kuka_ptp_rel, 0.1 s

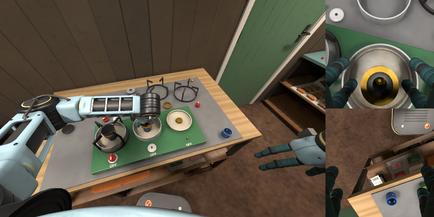R joints 94 108 -84 144 -83 97 127, 274 -349 219, -1 0 -100, 0 100 0, 112, tips 19 -66 131, 19 66 131, -19 66 131, -19 -66 131. L joints 72 36 -87 117 -131 101 25, 456 135 121, 36 27 -89, 60 -80 0, 84, tips 19 50 131, 19 -50 131, -19 -42 132, -19 42 132. Torso joints 736. Base. Camera 129 7 611, 63 7 -77, 11 -99 0

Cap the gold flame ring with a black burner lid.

L: GRIP(84.1)
